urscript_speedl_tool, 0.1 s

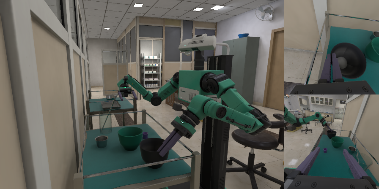R -85 197 1001, 28 30 -91, -96 0 -30, 80. L 67 301 534, -68 70 -22, -44 -15 89, 4. Camera 1164, 0 17 99, 100 1 0

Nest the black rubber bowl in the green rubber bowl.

speedl(in_tool([0.000, 0.000, 0.000, 0.00, 0.00, 0.00]), a=5) # right
rq_move(0) # right
speedl(in_tool([0.133, 0.029, -0.123, 0.00, 0.00, 0.00]), a=5) # left
rq_move(255) # left
